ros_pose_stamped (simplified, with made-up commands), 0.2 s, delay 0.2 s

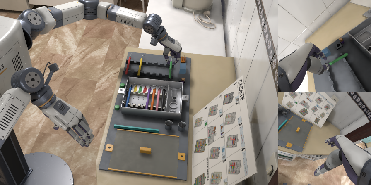R 450 -150 268, 0 0 -100, 100 0 0, 96, tips 15 -12 123, 21 106 124, 4 106 125, -13 107 122, -28 104 102. L 598 535 64, 0 0 -100, -98 -20 0, 5, tips 15 -33 124, 15 -62 125, 6 -44 75, -10 -40 66, -21 -39 60. Base. Camera 840 -688 1078, -22 67 -71, 94 33 2
right_pose: {position: {x: 0.4500, y: -0.1500, z: 0.2683}, orientation: {x: -0.707, y: -0.707, z: 0.000, w: 0.000}}
right_gripper: {position: 0.0960}
right_thumb: {thumb_x: 0.0149, thumb_y: -0.0121, thumb_z: 0.1231}
right_index: {index_x: 0.0211, index_y: 0.1057, index_z: 0.1242}
right_middle: {middle_x: 0.0040, middle_y: 0.1063, middle_z: 0.1253}
right_ring: {ring_x: -0.0125, ring_y: 0.1067, ring_z: 0.1216}
right_little: {little_x: -0.0281, little_y: 0.1044, little_z: 0.1022}
left_pose: {position: {x: 0.5977, y: 0.5348, z: 0.0638}, orientation: {x: -0.776, y: 0.631, z: -0.001, w: 0.000}}
left_gripper: {position: 0.0051}
left_thumb: {thumb_x: 0.0151, thumb_y: -0.0327, thumb_z: 0.1242}
left_index: {index_x: 0.0154, index_y: -0.0615, index_z: 0.1254}
left_middle: {middle_x: 0.0065, middle_y: -0.0440, middle_z: 0.0745}
left_ring: {ring_x: -0.0097, ring_y: -0.0400, ring_z: 0.0660}
left_little: {little_x: -0.0214, little_y: -0.0389, little_z: 0.0595}
base: {forward: 0.0000, left: 0.0000, turn_left: 0.000}

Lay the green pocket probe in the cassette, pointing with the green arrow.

right_pose: {position: {x: 0.4501, y: -0.1496, z: 0.2683}, orientation: {x: -0.707, y: -0.707, z: 0.000, w: 0.000}}
left_pose: {position: {x: 0.5969, y: 0.5329, z: 0.0342}, orientation: {x: -0.776, y: 0.631, z: -0.001, w: 0.000}}
left_thumb: {thumb_x: 0.0152, thumb_y: -0.0326, thumb_z: 0.1243}
left_index: {index_x: 0.0151, index_y: -0.0615, index_z: 0.1253}
left_middle: {middle_x: 0.0064, middle_y: -0.0440, middle_z: 0.0747}
left_ring: {ring_x: -0.0098, ring_y: -0.0402, ring_z: 0.0652}
left_little: {little_x: -0.0210, little_y: -0.0389, little_z: 0.0591}
